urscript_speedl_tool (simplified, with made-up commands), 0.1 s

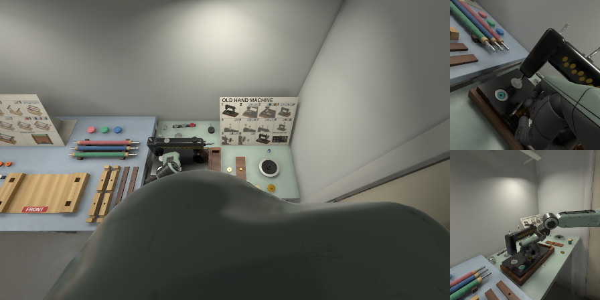R -279 912 367, 0 100 0, -25 0 97, 10, tips 22 35 129, 24 76 130, 8 53 89, -13 48 79. Base. Camera 982, 0 89 47, 100 0 0

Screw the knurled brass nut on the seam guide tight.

speedl(in_tool([-0.001, 0.004, 0.000, 0.04, 0.01, 0.25]), a=5)
rq_move(242)
set_thumb([0.000, 0.000, 0.000])
set_index([0.000, -0.012, 0.000])
set_middle([0.000, 0.000, 0.000])
set_ring([0.000, 0.000, 0.000])
set_base([0.000, 0.000, 0.00])
